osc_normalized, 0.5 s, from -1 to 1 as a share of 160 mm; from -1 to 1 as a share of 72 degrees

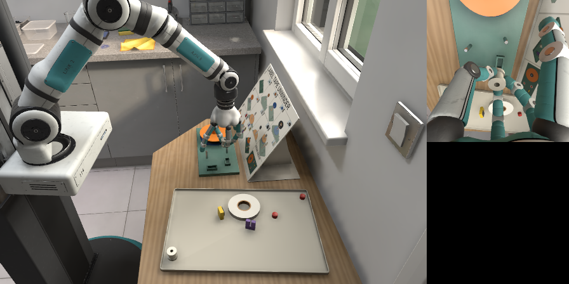R 560 244 111, 0 -1 -100, 77 -64 1, 16, tips 0 -16 146, 92 -30 144, 9 12 146, -10 14 147, -89 -29 145. Base. Camera 590 -693 820, -6 79 -60, 100 6 -2

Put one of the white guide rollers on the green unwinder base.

[0.040, 0.281, -0.179, 0.004, 0.001, 0.096, 0.99, 0.000, 0.000, 0.000, -0.010, -0.002, 0.005, 0.000, 0.000, 0.000, 0.001, -0.001, -0.007, 0.000, 0.000, 0.000, 0.000, 0.000, 0.000]
